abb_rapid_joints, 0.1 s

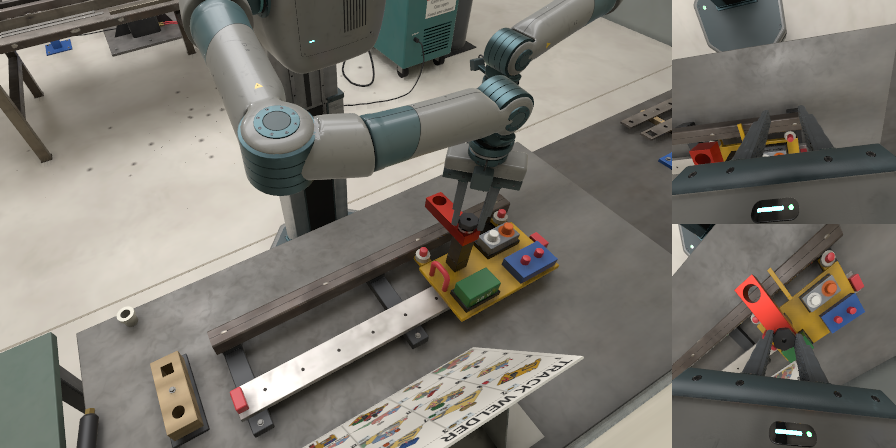R joints 81 13 -90 95 -99 88 -49, 574 25 207, 0 0 -100, 76 65 0, 38. L joints 88 46 -108 134 75 -77 88, 424 201 177, -1 0 -100, 4 100 0, 50. Torso joints 831. Base. Camera 926 -448 835, -58 30 -76, 51 86 -5
T_ROB_R: MoveAbsJ [81.4,13.1,-90.4,95.0,-98.9,88.4,-48.7], vmax, fine, tool0;
T_ROB_R: g_MoveTo 37.7;
T_ROB_L: MoveAbsJ [87.6,46.1,-108.3,134.0,74.7,-76.9,87.8], vmax, fine, tool0;
T_ROB_L: g_MoveTo 49.7;
Set_torso [830.8];
Set_base [0.0,0.0,0.0];

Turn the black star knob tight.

T_ROB_R: MoveAbsJ [80.1,13.0,-88.7,95.0,-99.9,90.1,-16.1], vmax, fine, tool0;
T_ROB_R: g_MoveTo 27.9;
Set_base [-0.1,-0.1,0.0];
